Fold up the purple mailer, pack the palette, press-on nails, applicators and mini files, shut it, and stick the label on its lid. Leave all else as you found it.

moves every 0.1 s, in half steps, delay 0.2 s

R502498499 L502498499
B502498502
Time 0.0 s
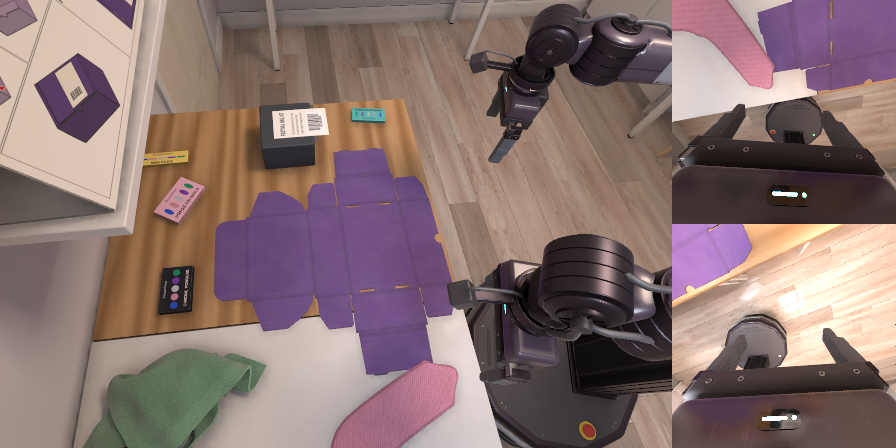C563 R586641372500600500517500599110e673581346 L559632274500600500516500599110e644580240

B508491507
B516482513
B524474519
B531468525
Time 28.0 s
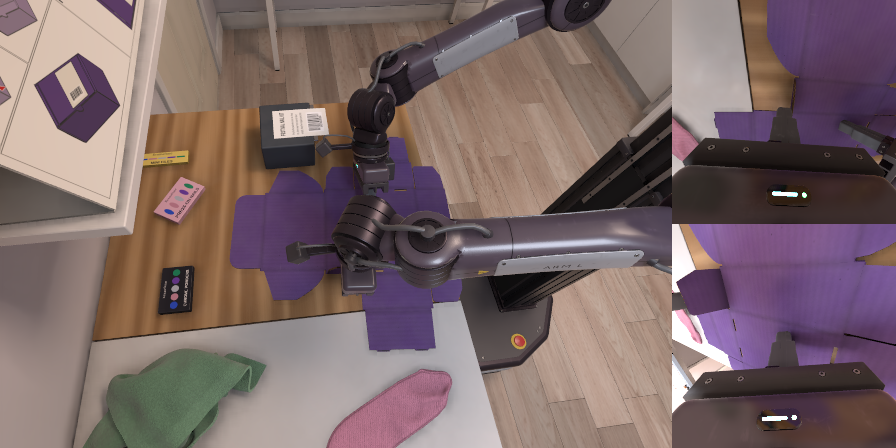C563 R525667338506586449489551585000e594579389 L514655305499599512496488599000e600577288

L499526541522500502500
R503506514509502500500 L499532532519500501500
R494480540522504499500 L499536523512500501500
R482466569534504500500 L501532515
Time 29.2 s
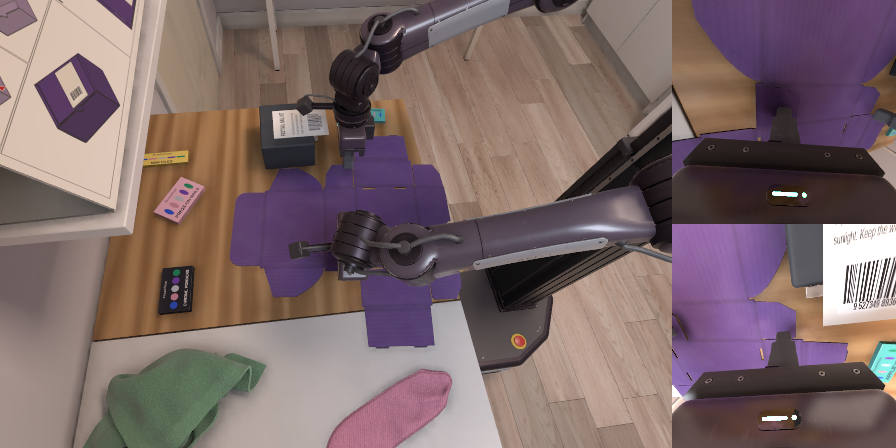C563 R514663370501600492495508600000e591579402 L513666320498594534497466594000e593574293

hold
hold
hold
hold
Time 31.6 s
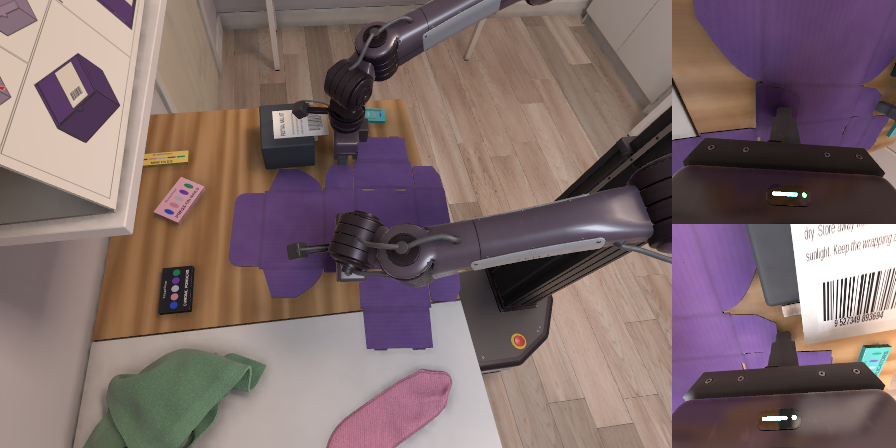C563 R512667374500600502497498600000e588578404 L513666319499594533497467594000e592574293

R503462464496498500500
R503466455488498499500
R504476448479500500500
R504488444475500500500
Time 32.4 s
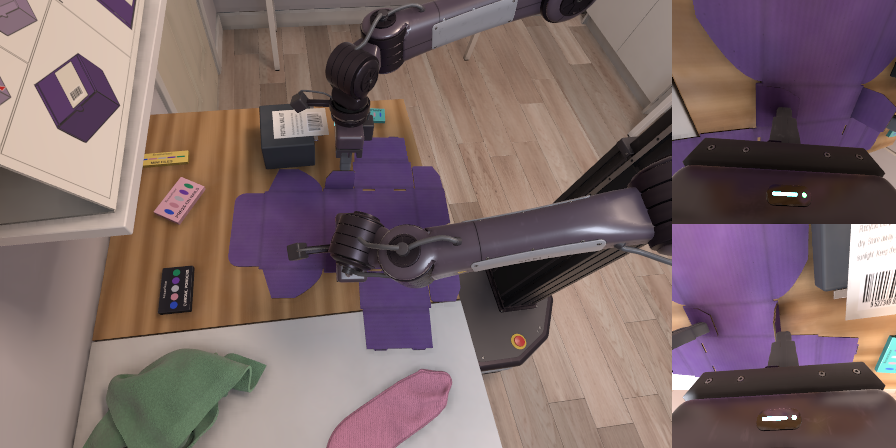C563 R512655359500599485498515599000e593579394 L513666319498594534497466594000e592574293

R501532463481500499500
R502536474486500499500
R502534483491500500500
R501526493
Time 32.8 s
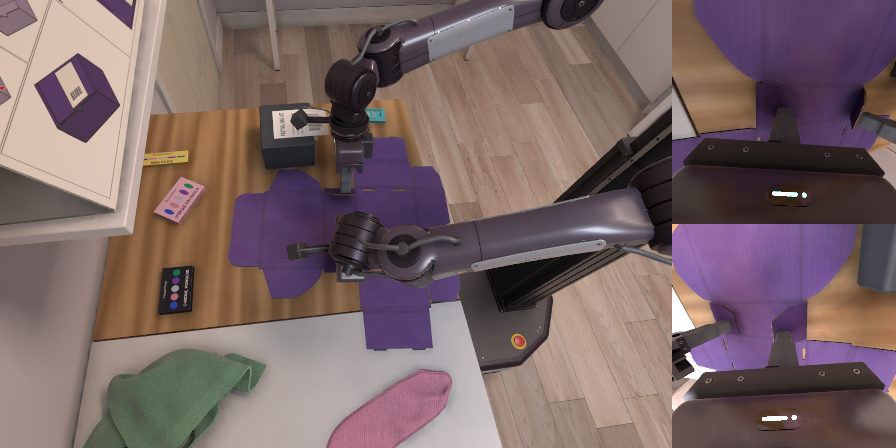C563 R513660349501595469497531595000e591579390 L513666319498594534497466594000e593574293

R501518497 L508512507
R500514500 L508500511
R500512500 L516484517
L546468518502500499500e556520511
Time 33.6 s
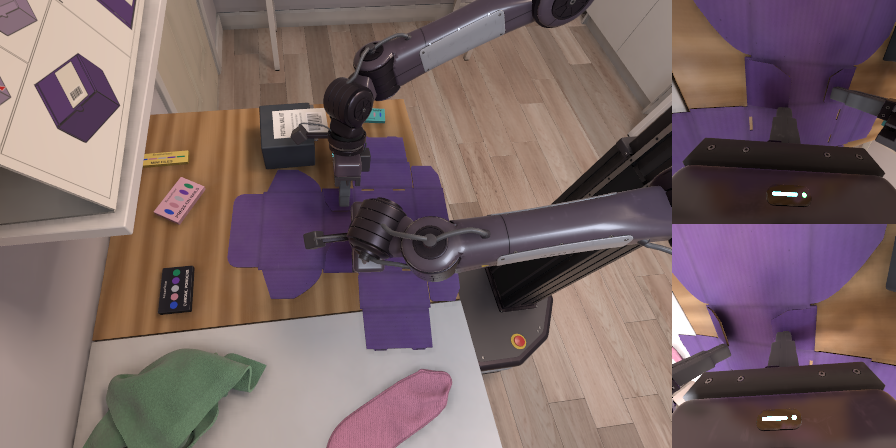C563 R512666346501594465497535594000e588578389 L522660321499594533497467594000e605578295

L539494504494532506500
L539494504494532506500
L540494506496532505500
L538492507496530505500
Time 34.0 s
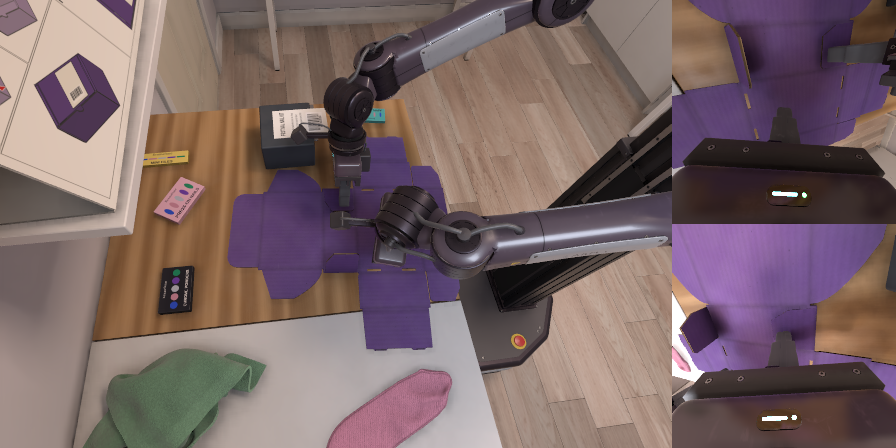C563 R512666346501594465497535594000e588578389 L531658322502595530518470594000e613580294

L537494505494530506500
L540494506493532504500
L540494506493532504500
L539498509496530505500
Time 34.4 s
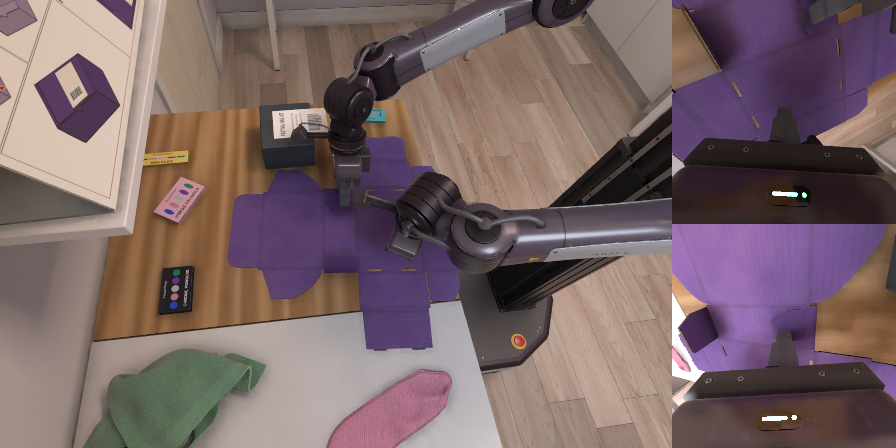C563 R512666346501594465497535594000e588578389 L540657324504597525541475588000e618581292

R505508502 L537500510496530505500
R506490506 L536500512494532506500
R504470512502502499500 L535502515494532506500
R500456521509500500500 L536504517496530505500
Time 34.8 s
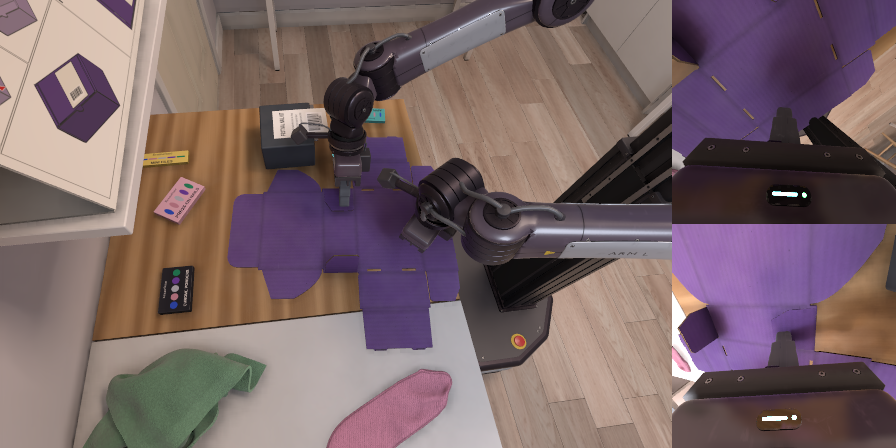C563 R512666346501594465497535594000e588578389 L548656325506598520562481576000e623581288

R504454532517500502500 L537506519496530505500
R502462542522500502500 L534508520494530506500
R502472546521500500500 L532510521494532506500
R505474534513500500500 L530510522494532506500
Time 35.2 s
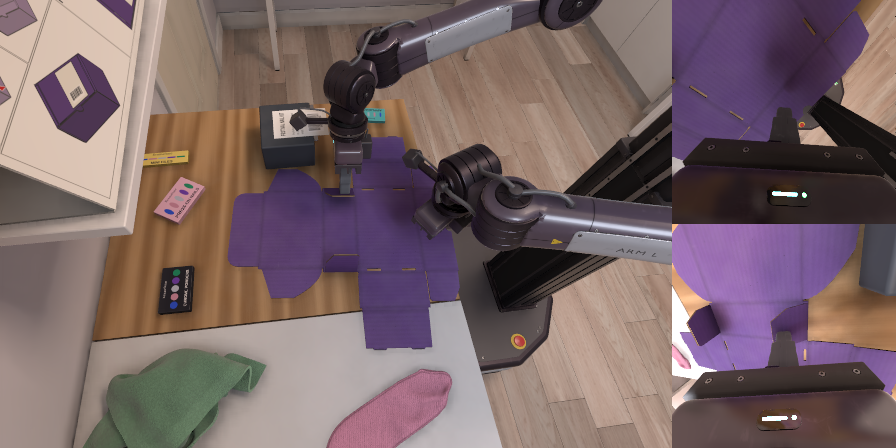C563 R512658351501596472497528596000e593579390 L555657329507599514579486560000e625581282

R513474516502500499500 L528510523496530505500
R530486479488500499500e524504485 L530512522496530505500
R544504451477500499500e529502478 L531512520494530506500
R544520438472500499500 L532512521494532506500
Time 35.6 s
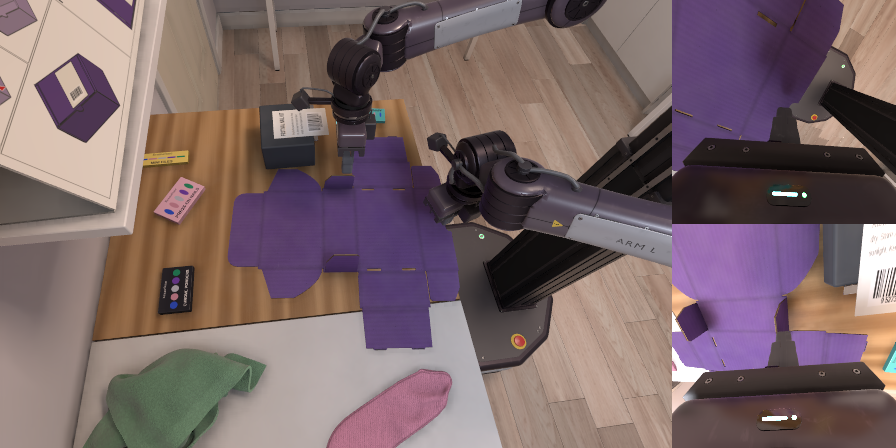C563 R514652358501598481497519598000e596580392 L562659334505600508592492539000e623580276

R535528438470500500500 L530510522496530505500
R524536444470500500500 L528510522496528505500
R517540452474500498500 L524510519496526505500
R509528470484500500500 L516506512497518504500
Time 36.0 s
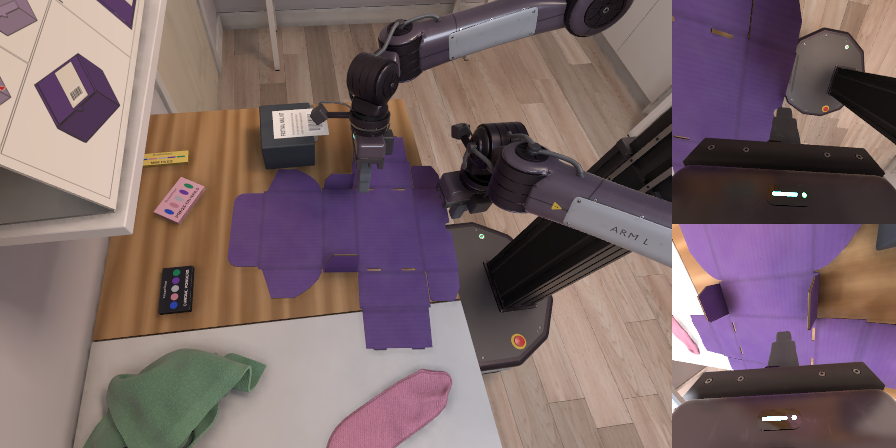C563 R522656346501593462497538593000e602580387 L569662339502600503598497517000e618580272

R503512485491500500500 L510502506
R502504495 L506500503500502500500
R504500498
hold
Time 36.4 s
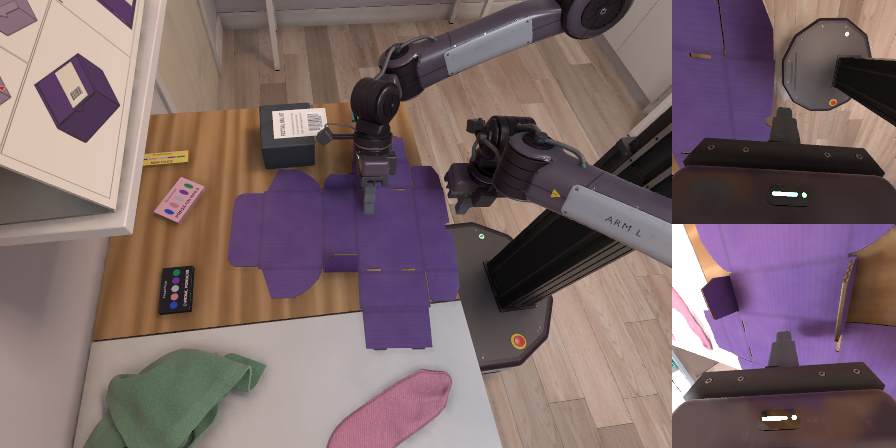C563 R524662338502587450498550587000e600579385 L572663341500600500600500503000e615579271

L502500499
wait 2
R503498501 L502500499
R504498503 L504500498
hold
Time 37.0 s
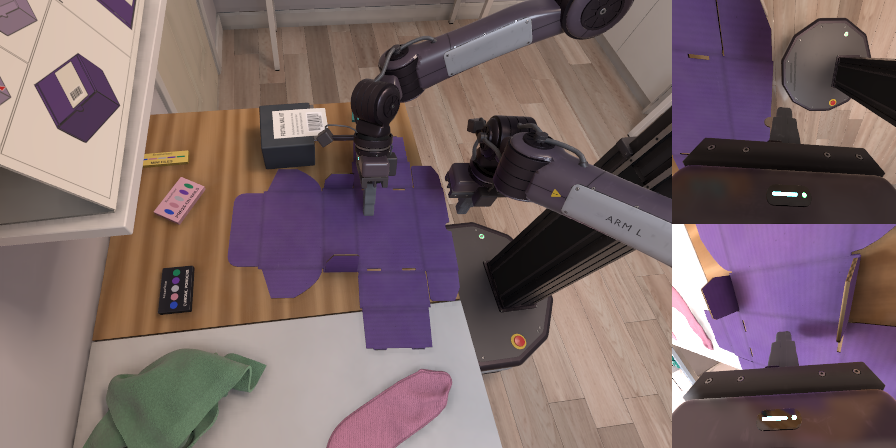C563 R524662338502586450498550586000e600579385 L572664342500600500600500503000e615579271

hold
hold
R499512498 L499512498
R496522497 L498524496
R497522499 L499528498
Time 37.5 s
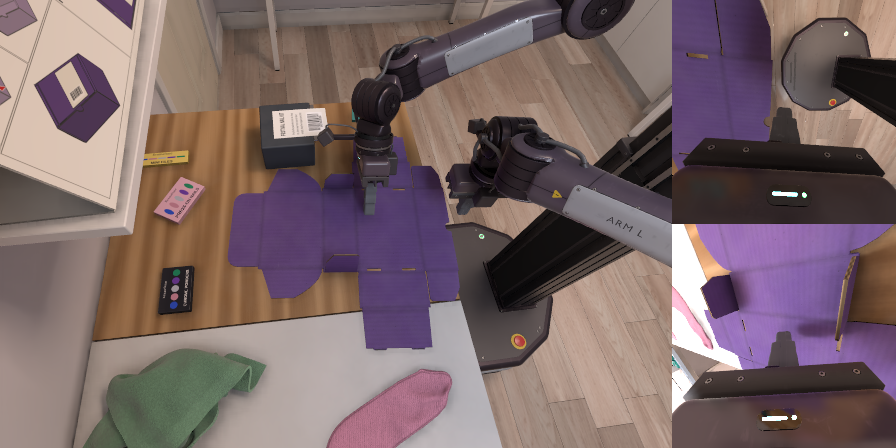C563 R524662338502586450498550586000e600580385 L573664341500600500600500503000e615579271

R500516500 L498526501
R503522501 L494516501
R503528501 L488506499
R505528502 L478500498
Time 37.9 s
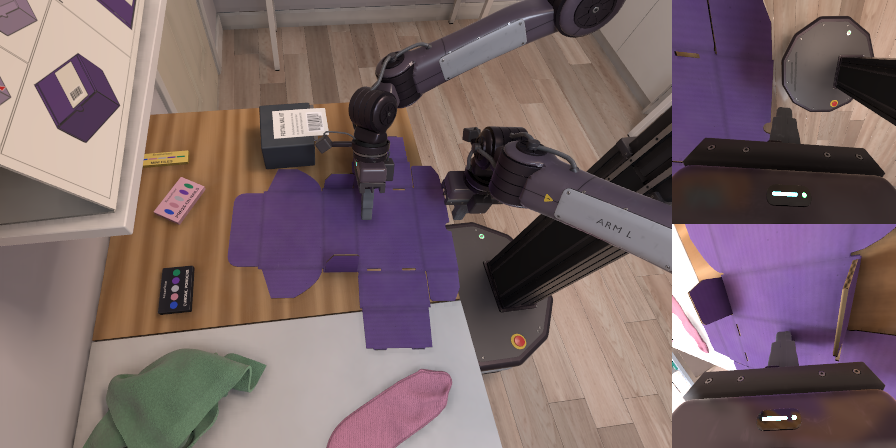C563 R524667338502586450498550586000e597579386 L572669341500600500600500503000e612579271

L474500498
R505526502 L481500499
hold
hold
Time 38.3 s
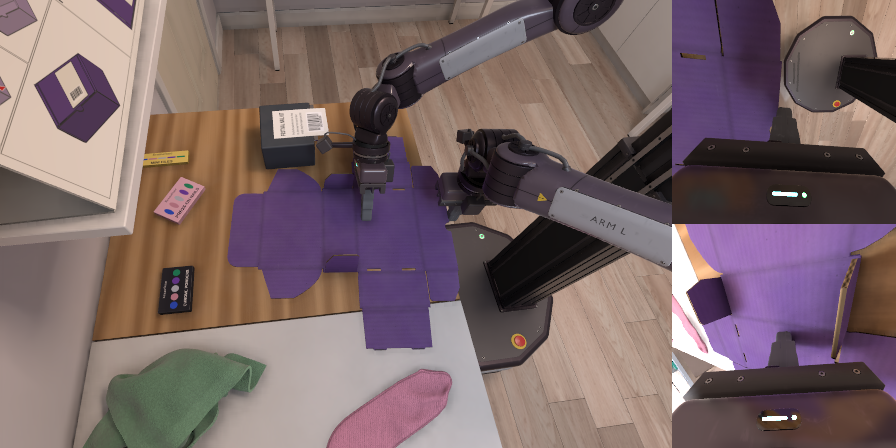C563 R524667338501586449497551586000e595579387 L569670341500600500600500503000e610579273

L486490499506500506500
L484478500513500511500
L481472499519498515500
L481472499524496519500
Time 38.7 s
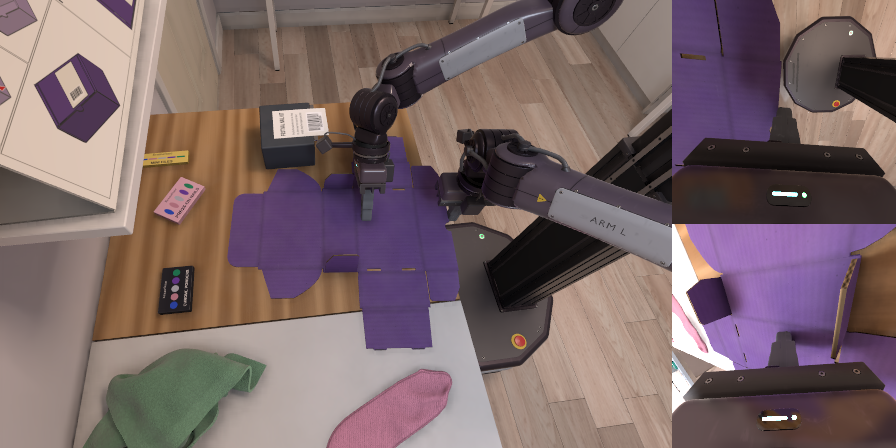C563 R524667338501586449497551586000e595579387 L569669341500600502600500502000e610579272

L483474498522496520500
L483476498517496518500
L483480498513496516500
L483480498514494517500
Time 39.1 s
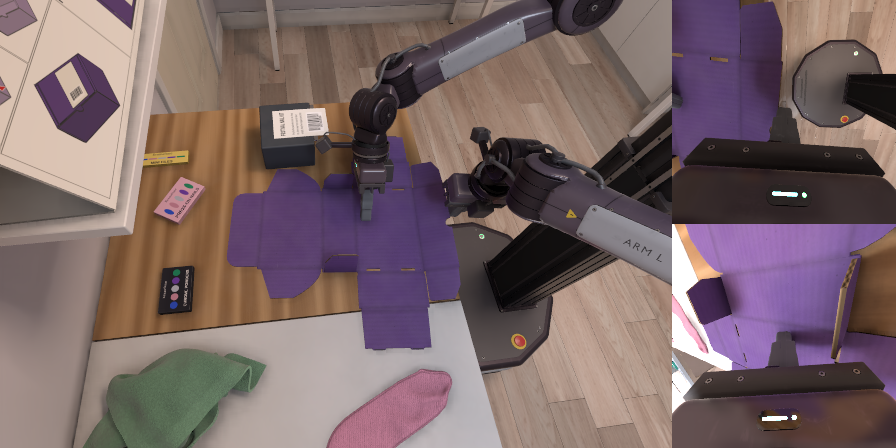C563 R523667338501586449497551586000e595579387 L568664341488598517599511504000e613576260

L476478497512492523500
L469474497512492527500
L459476495508492527500
L453480493501492522500
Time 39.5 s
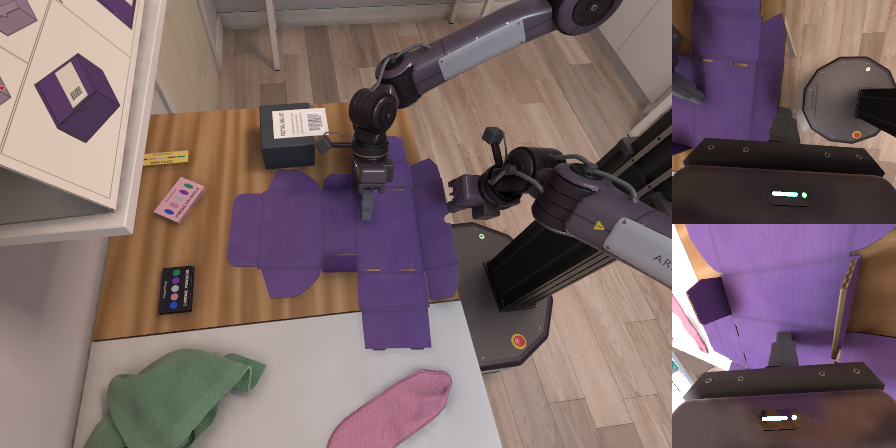C563 R523667338501586449497551586000e595579387 L565660341474593526597524509000e613572252

L447484494
L444490496
L444498496500498500500
L446508493
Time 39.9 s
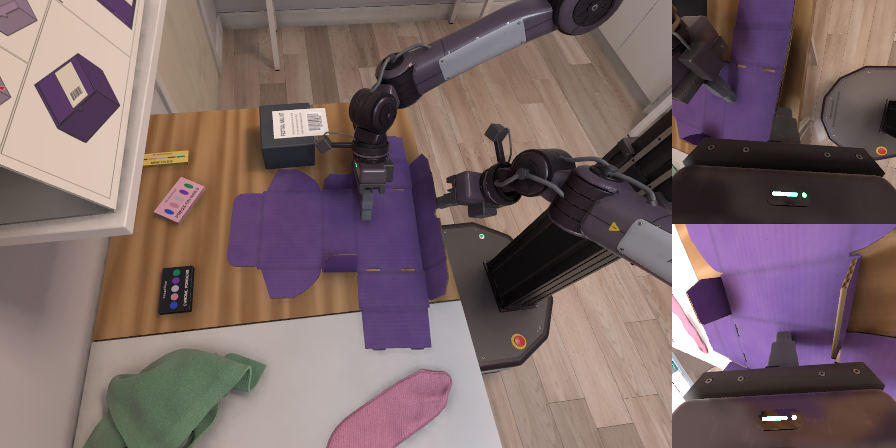C563 R523667338501586449497551586000e595579387 L557656341460587527592538514000e611571250

L454516475499500498500
L462520455
L467522447499498498500
L473524451
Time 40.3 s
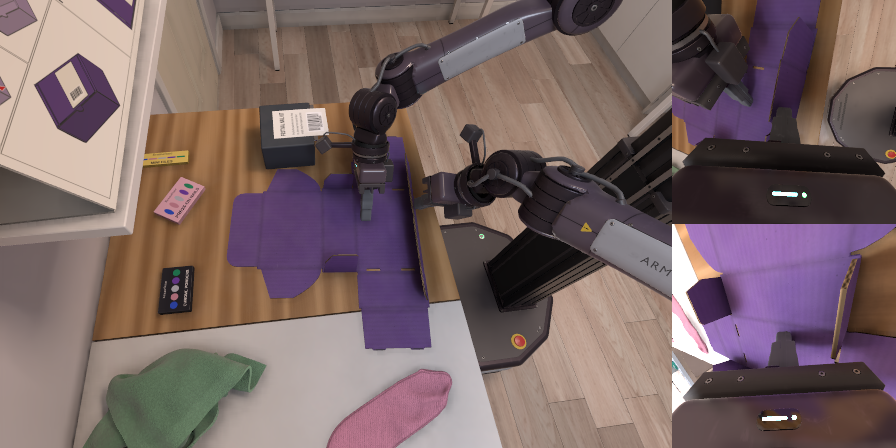C563 R523667338501586449497551586000e595579387 L547656339460587528592537514000e608571252

L476526463499500498500
L478528471
L481526474
L485522472
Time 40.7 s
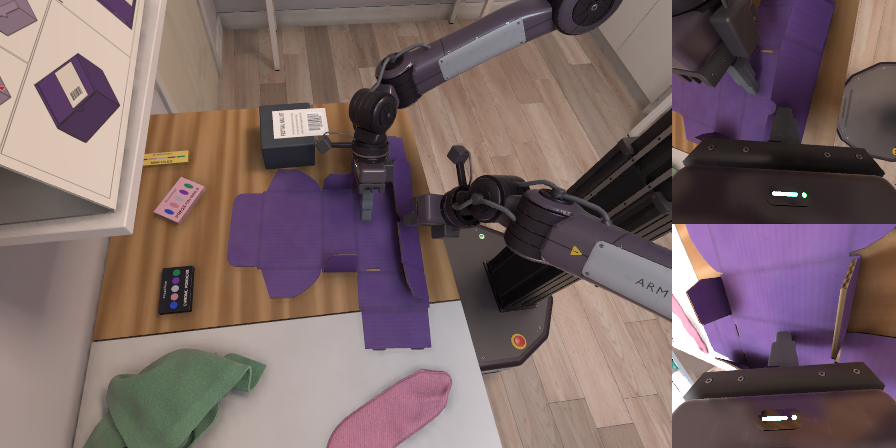C563 R523667338501586448497552586000e595579387 L542660332461587530592536513000e607570250

hold
hold
hold
hold
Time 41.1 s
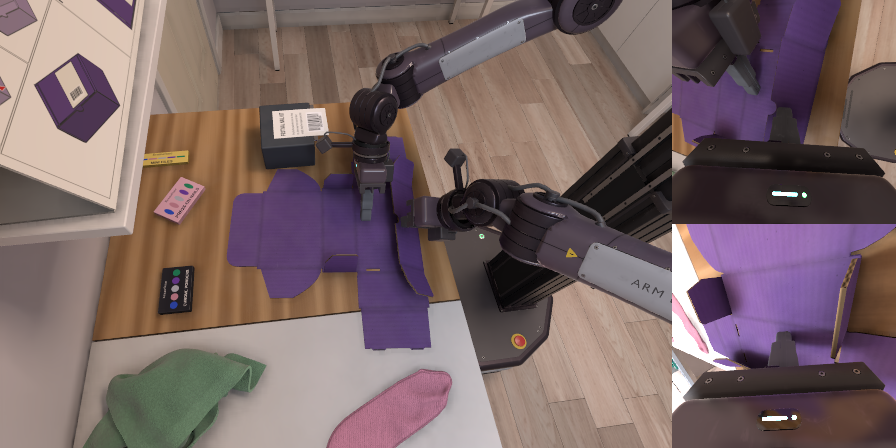C563 R523667338501586448497552586000e595579387 L542661332462587531592536513000e607570250

L488516474
L488514474
hold
hold
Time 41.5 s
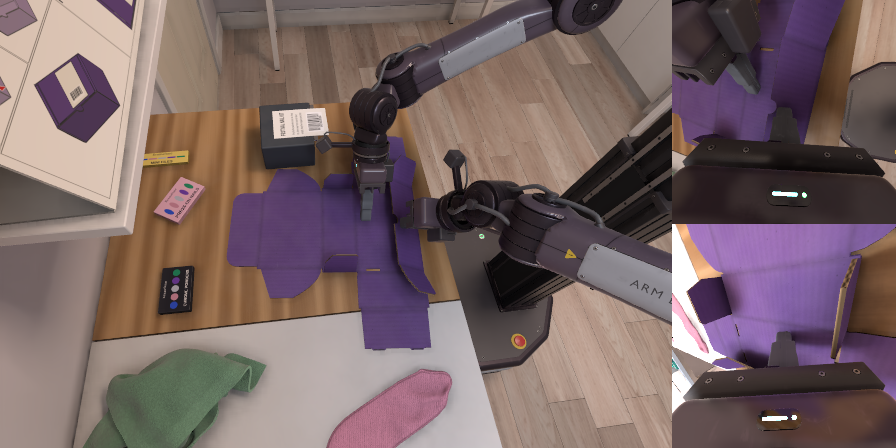C563 R523667338501586448497552586000e595579387 L542661332462587531592536513000e607570250

hold
hold
hold
hold
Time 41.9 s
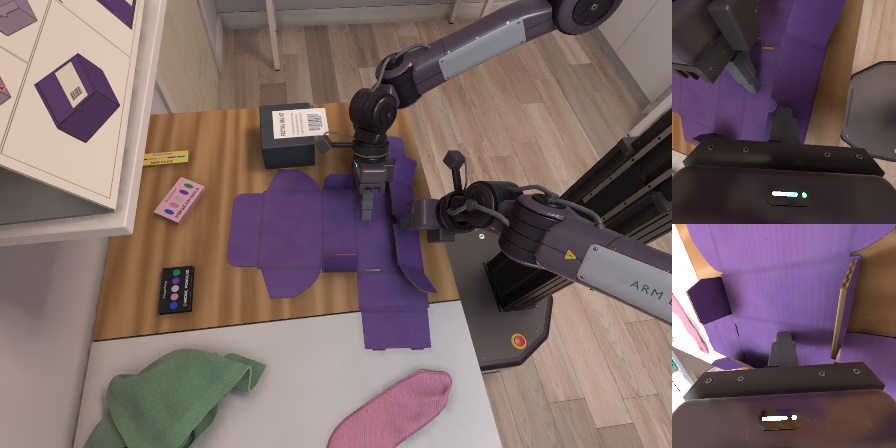C563 R523667338501586448497552586000e595579387 L541661332462587530592536513000e607570250

hold
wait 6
L495506482
L501498486
L510488506e499500498
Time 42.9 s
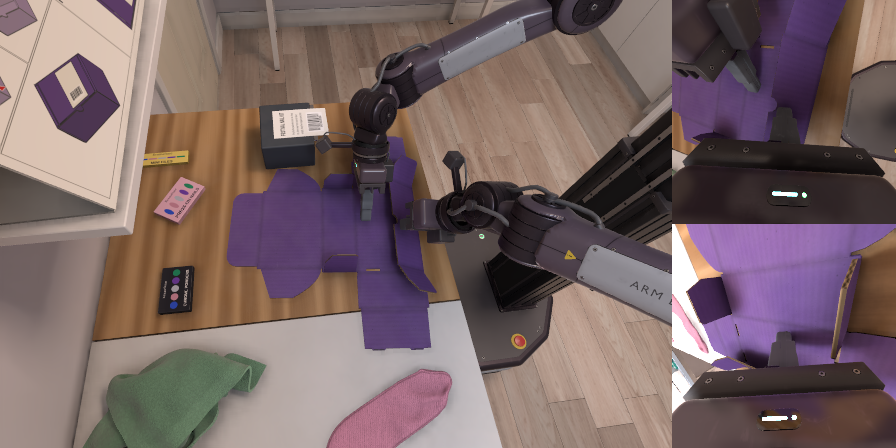C563 R523667338501586448497552586000e595579387 L541661331462587530592536513000e607570250

L520476528497496499524e499502503
L527446520495500496500
L527426488493502490500
L534438450491502487500
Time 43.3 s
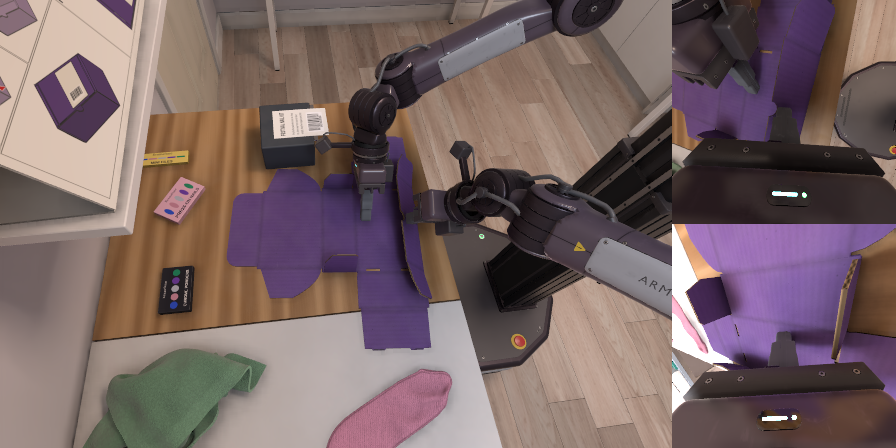C563 R523667338501586449497551586000e595579387 L545657334462588527592536514000e607570249

L550462428490504485500
L559482420490504485500
L562496421492502486500
L559514425492502486500
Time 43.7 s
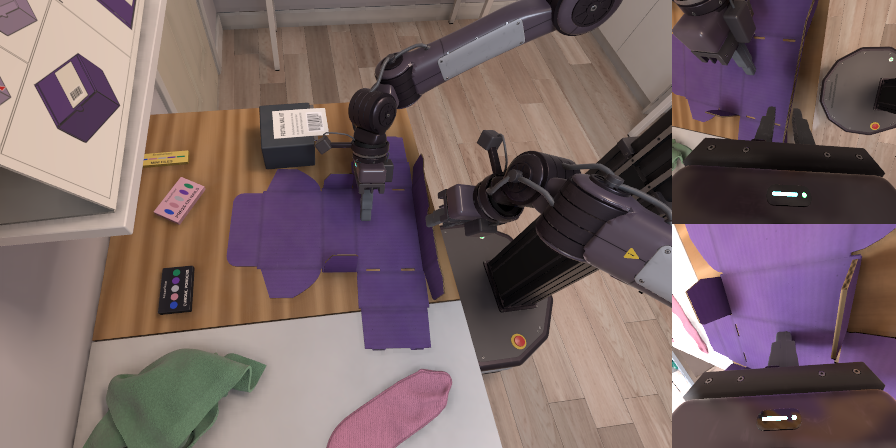C563 R523667338501586449497551586000e595579387 L554645322470593522595528510024e613565241

L553532433491504487500
L531556452491504487500
L511572474493502488500
L499554489495502491500
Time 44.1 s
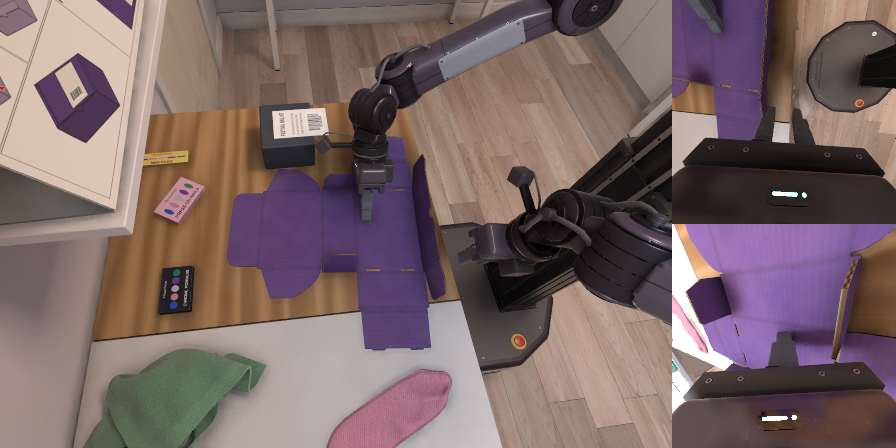C563 R523667338501586449497551586000e595579387 L566649306480597516598519506024e619558231

L498528496
hold
L500502500
hold
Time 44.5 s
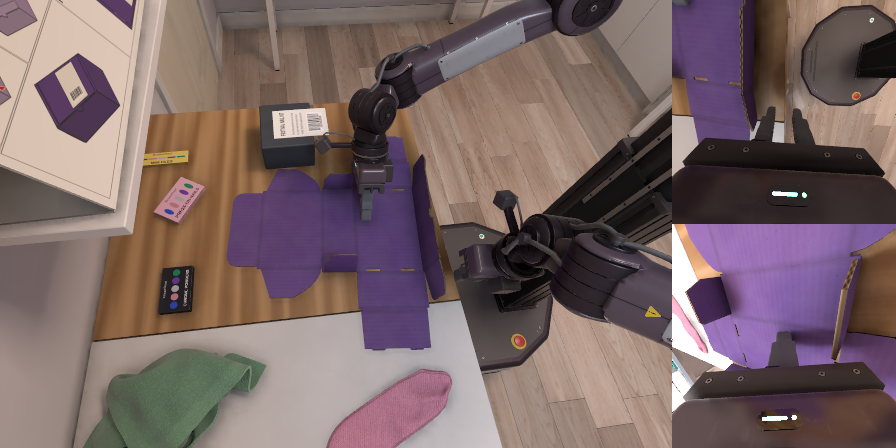C563 R523667338501586449497551586000e595579387 L567659304485598514599514505024e618560234

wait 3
L496502502
L495502503
hold
hold
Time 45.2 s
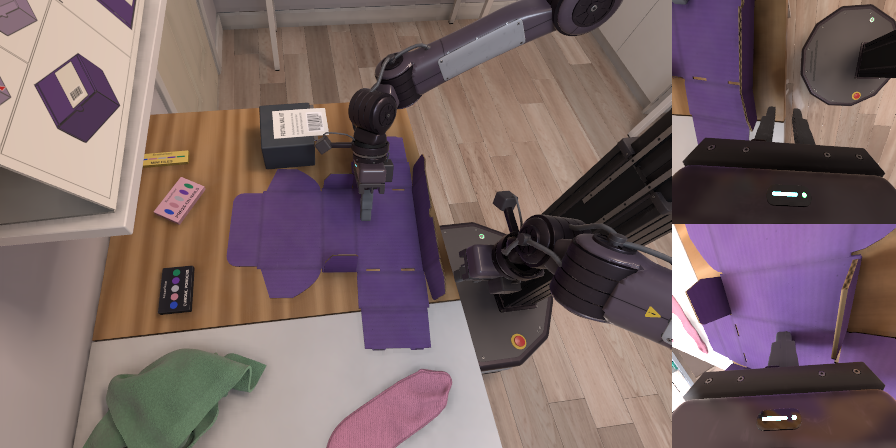C563 R523667338501586449497551586000e595579387 L567659304485598514599514505024e618561235

hold
L475502488498502496500
L454504475498504496536
L446502477501502497500
L456500485
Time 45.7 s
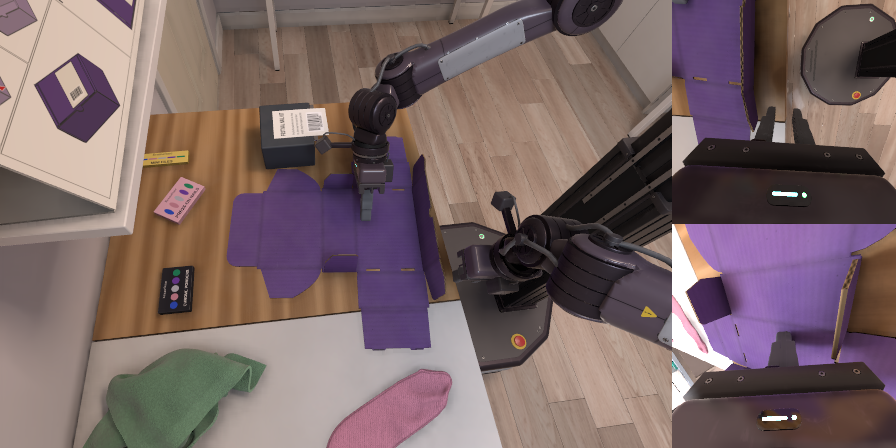C563 R523667338501586449497551586000e595579387 L565659303486598513599513504024e617561235

L466498496
L476498506
L476498515
L471496527
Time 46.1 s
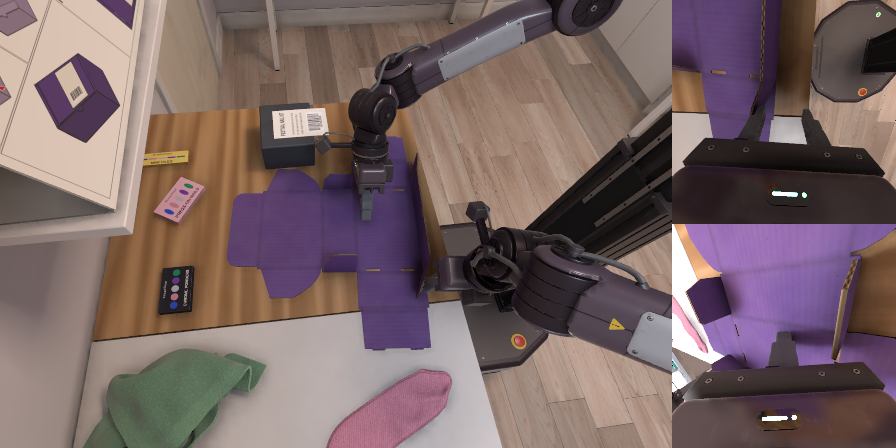C563 R523667338501586449497551586000e595579387 L556660299488598514599512503058e612562237

L468496542
L467498557
R509530500 L474498571505504502497
L482498580507508501467
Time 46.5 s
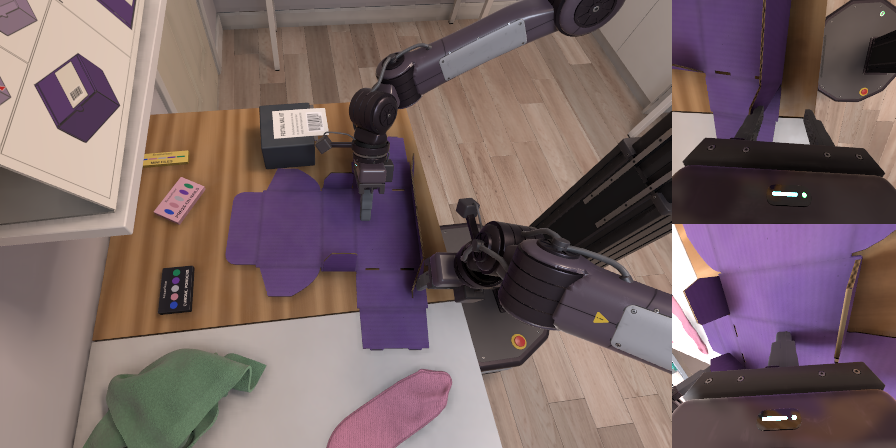C563 R523667338500586449497551586000e595579387 L553659300488599511599511505058e610564240

R515534490500500496500 L486498583508510498500
L491500589512510496460
R522534477 L492502577512508496478
L491504568512508496500
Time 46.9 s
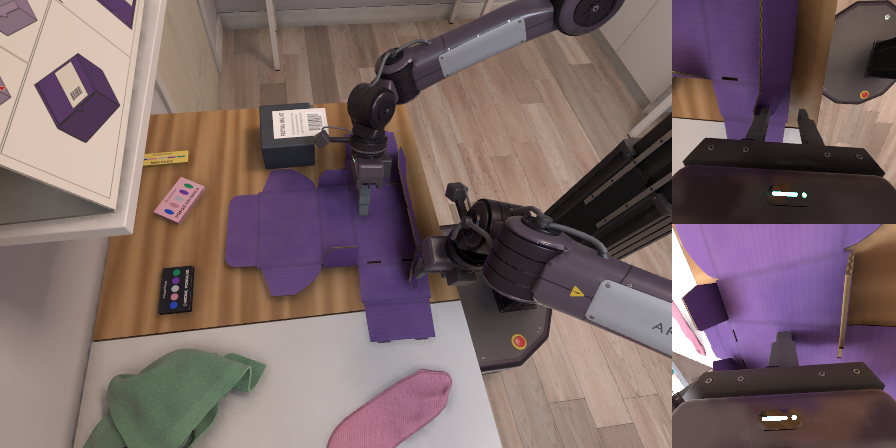C563 R521666341499587451497549587000e595579388 L551659307488599508599511506030e606567246

L488502559512506496500
L485502556514504497495
L482500551
L481498544513502502500
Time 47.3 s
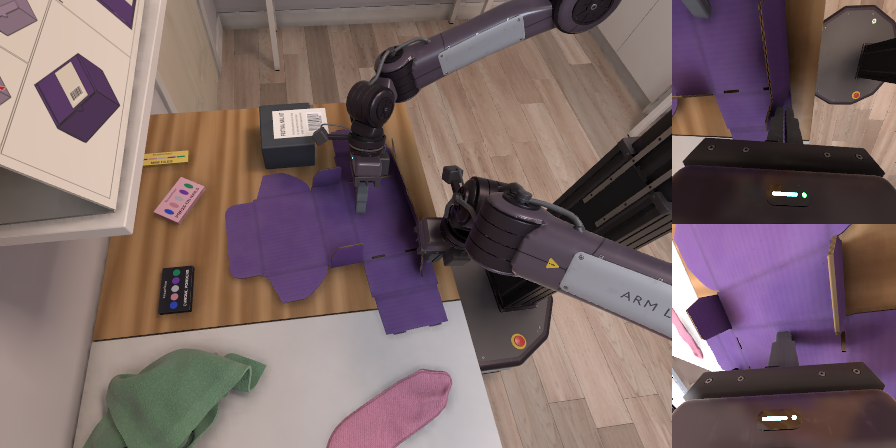C563 R521667342498588453497547588000e596579388 L552659314494600508600506504002e604570251

hold
hold
hold
hold
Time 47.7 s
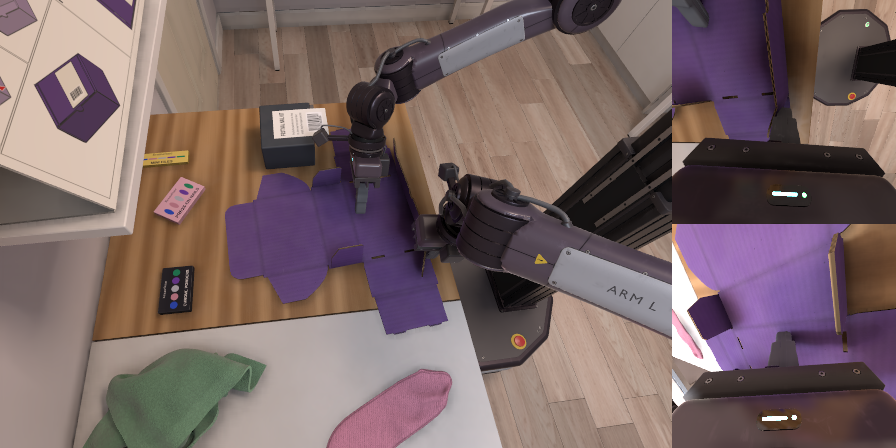C563 R521667342498588452497547588000e596579388 L552660316496600509600503503000e603570253

L493498517
L507498501
L525498491
L539496493505498504540
L547500490502494508540
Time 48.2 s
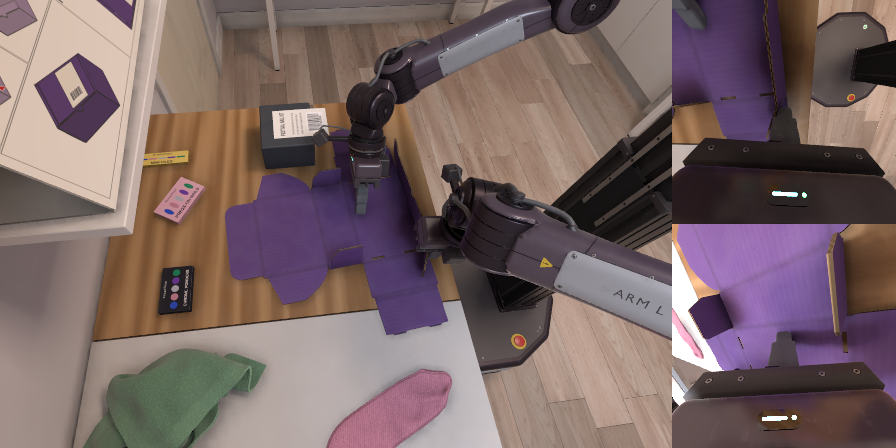C563 R521667341498587452497548587000e596579388 L553660315496599511600504503000e605570250

L543506488501488515540
L539508488500486516540
L536506492500486516540
L534510495500486516540
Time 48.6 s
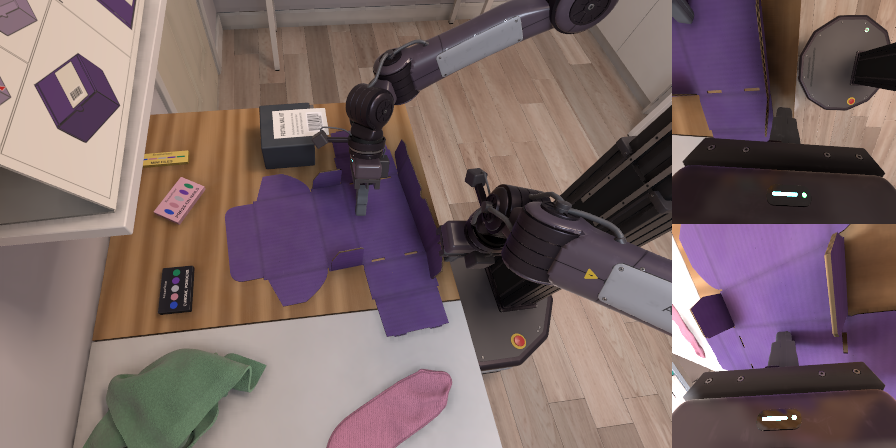C563 R521667341499587451497549587000e596579388 L562660314489599512599510508000e613567243

L529514496498486517540
L527516495499486514527
L522514495499488514500
L516508496499492510500e496498497
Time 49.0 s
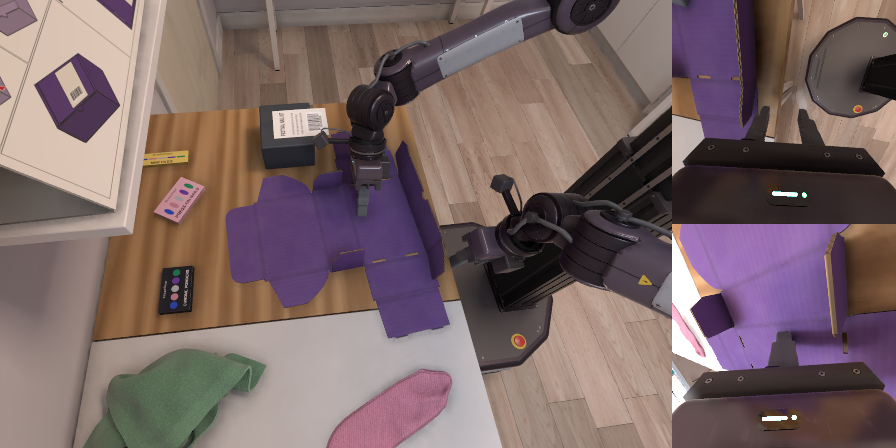C563 R521667340499587451497549587000e596579387 L569662312476597509596522518048e618564238

L507504496500494504500
L501502497
hold
hold
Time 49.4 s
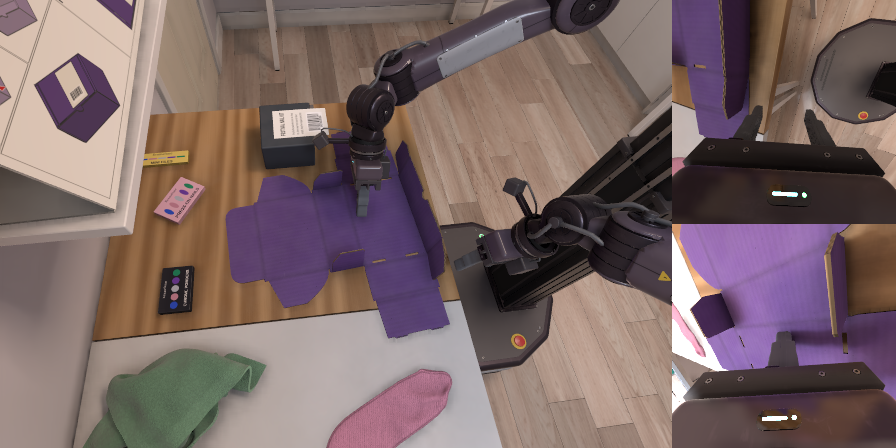C563 R521667340499587451497549587000e596579387 L573664312469595507593529524060e619563238

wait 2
L503500496
L502500495
hold
L501500497
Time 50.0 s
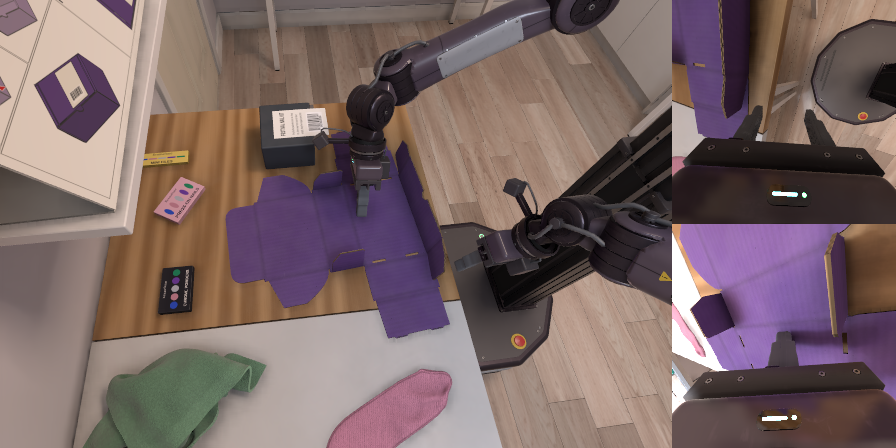C563 R521667340499587451497549587000e596579387 L573664312469595507593529524060e619563238

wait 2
R513526491 L481504494498500508500
R505526497 L463506490497500515500
R504526498 L459504488
L464500488
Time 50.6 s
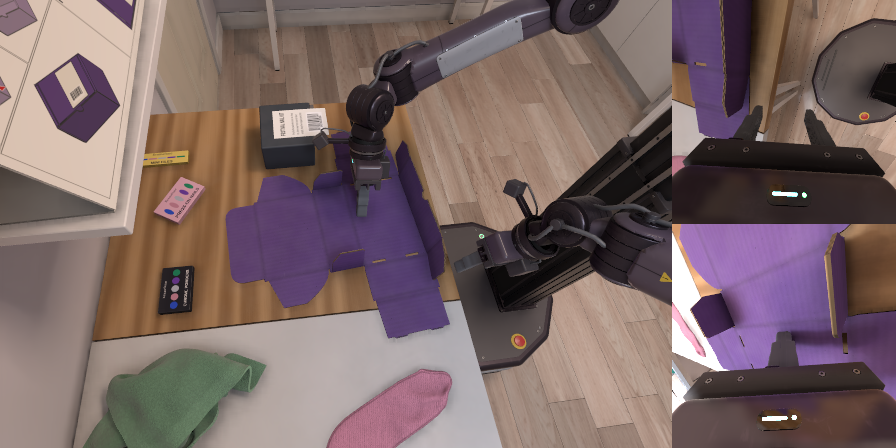C563 R521667340500587450497550587000e595579387 L572664311466594506592531524060e618564238

L467498493
L465498498
L465498503
L464496508500500496500
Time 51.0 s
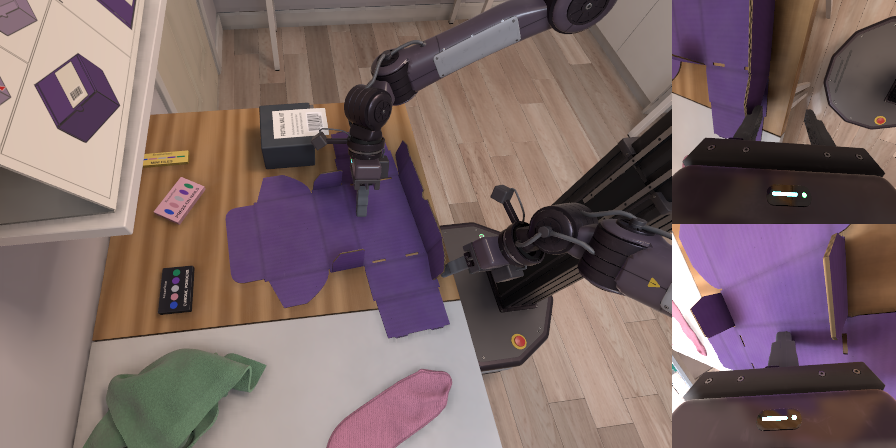C563 R521667340501586450497550586000e593579387 L564664309462592505590535524060e616564238

L463492515503500489500
L467488518504502486500
L481492510501502490500
hold
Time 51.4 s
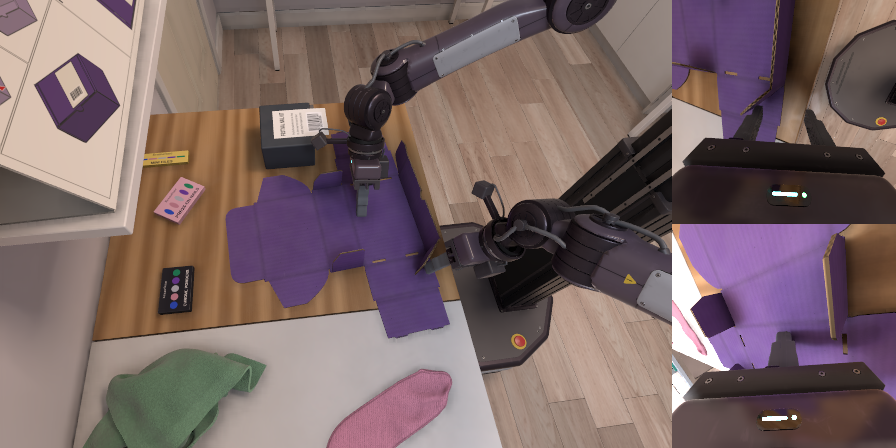C563 R521667340501586449497551586000e593579387 L557663311466594506592532524060e614565241

L496500502
hold
L496500505501500497500
L489494517504502486500
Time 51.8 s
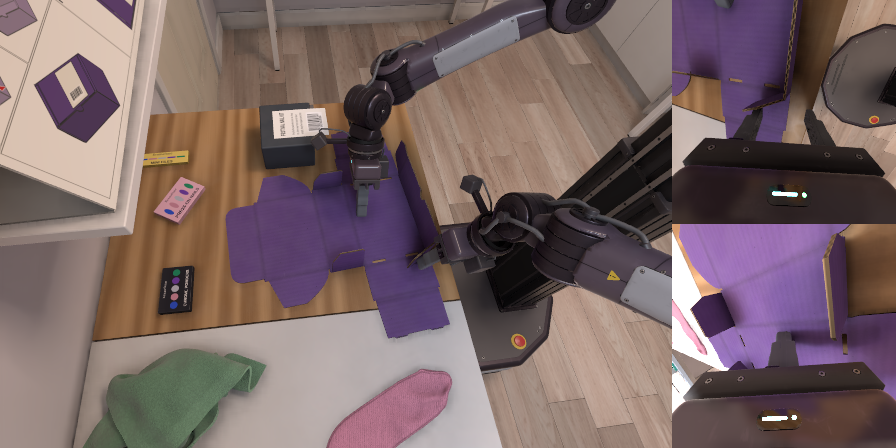C563 R521667340501586449497551586000e593579387 L555662312470595507593527524060e614566242

L483486532506504477496
L487484534505502479500
L493488533502502487465
L496496534501502490500
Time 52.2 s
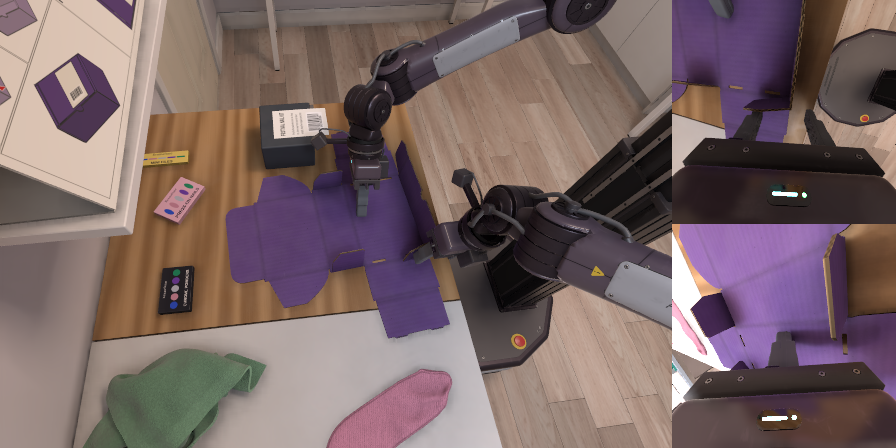C563 R521667340501586450497551586000e593579387 L553661316479597510596518523060e612569247

L495498537501500493460
L494500535502500495460
L493502533502500495460
L493502524502500495500
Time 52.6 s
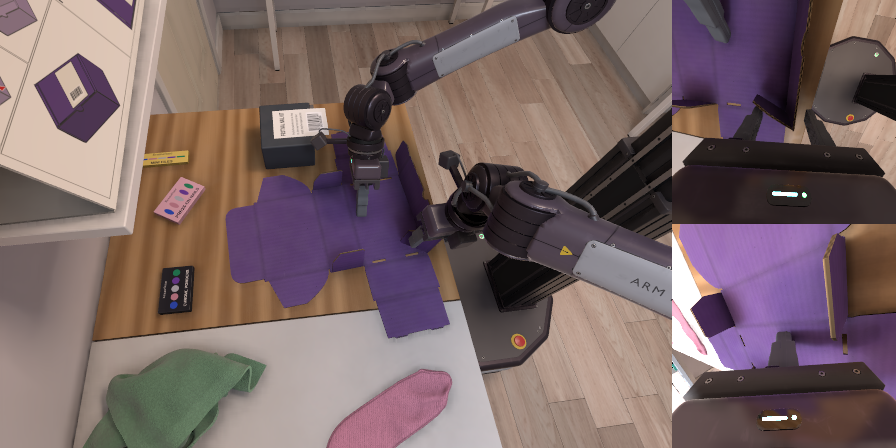C563 R521667340501586449497551586000e593579387 L552659323487599511597510523060e610573255

L496502514501500493461
L498500505
hold
hold
